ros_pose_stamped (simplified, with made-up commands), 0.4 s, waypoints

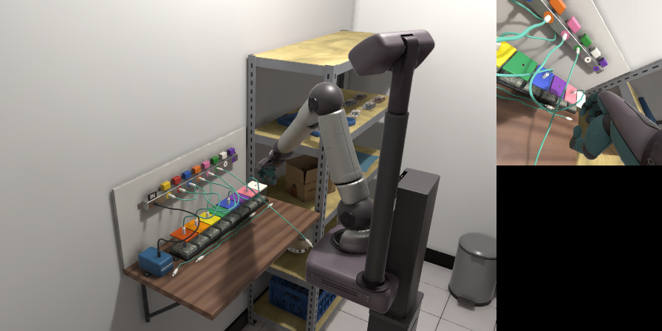R 509 -220 1058, -2 -26 -97, 95 -32 6, 11, tips 17 29 106, 18 65 108, 6 44 74, -10 40 66, -21 39 60. Base. Camera -328 1153 1854, 51 -76 -41, -83 -56 0
pose: {position: {x: 0.5094, y: -0.2205, z: 1.0581}, orientation: {x: 0.808, y: 0.575, z: -0.084, w: 0.098}}
gripper: {position: 0.0108}
thumb: {thumb_x: 0.0170, thumb_y: 0.0288, thumb_z: 0.1065}
index: {index_x: 0.0177, index_y: 0.0655, index_z: 0.1080}
middle: {middle_x: 0.0062, middle_y: 0.0438, middle_z: 0.0741}
ring: {ring_x: -0.0098, ring_y: 0.0401, ring_z: 0.0659}
little: {little_x: -0.0211, little_y: 0.0391, little_z: 0.0595}
base: {forward: 0.0000, left: 0.0000, turn_left: 0.000}

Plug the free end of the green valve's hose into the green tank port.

pose: {position: {x: 0.4503, y: -0.2328, z: 1.0173}, orientation: {x: 0.640, y: 0.717, z: -0.196, w: 0.195}}
gripper: {position: 0.0110}
thumb: {thumb_x: 0.0171, thumb_y: 0.0286, thumb_z: 0.1065}
index: {index_x: 0.0176, index_y: 0.0655, index_z: 0.1079}
middle: {middle_x: 0.0060, middle_y: 0.0439, middle_z: 0.0738}
ring: {ring_x: -0.0099, ring_y: 0.0401, ring_z: 0.0658}
little: {little_x: -0.0208, little_y: 0.0390, little_z: 0.0596}
base: {forward: -0.0002, left: 0.0001, turn_left: 0.000}
